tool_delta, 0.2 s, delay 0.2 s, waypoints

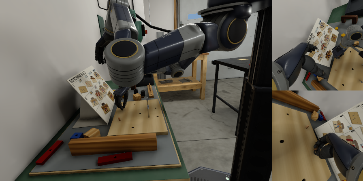R -122 366 769, -8 100 -5, -72 -10 -68, 1, tips 15 39 125, 25 58 126, 6 53 125, -10 42 61, -21 40 55. L -127 82 681, 0 100 0, 72 0 -69, 96, tips 15 12 123, 21 -106 124, 4 -106 125, -13 -107 122, -28 -104 102. Base. Camera 417, -4 33 94, 99 11 0

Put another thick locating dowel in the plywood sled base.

R500500500500500500520t500491500i500509499m500514500r500500502l500500502 L501500500500500500500 B499500500
